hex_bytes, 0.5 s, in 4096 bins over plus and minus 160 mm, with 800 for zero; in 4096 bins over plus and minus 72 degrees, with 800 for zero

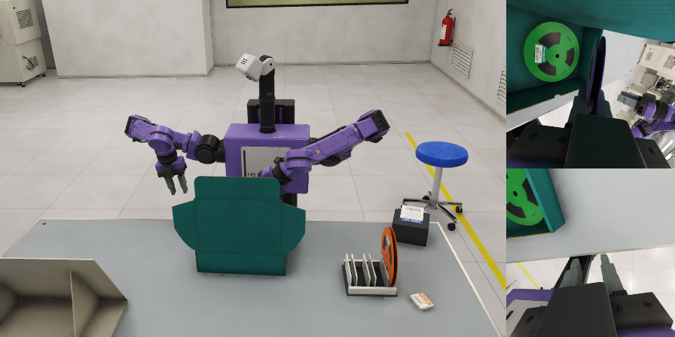R -289 762 1470, 18 98 7, -98 17 11, 34. L -29 727 1318, -73 68 10, -67 -74 7, 16. Base. Camera 1744, -1 42 91, 100 3 0

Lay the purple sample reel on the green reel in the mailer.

800800800800800800A3D80481982E800800800FF5800800800
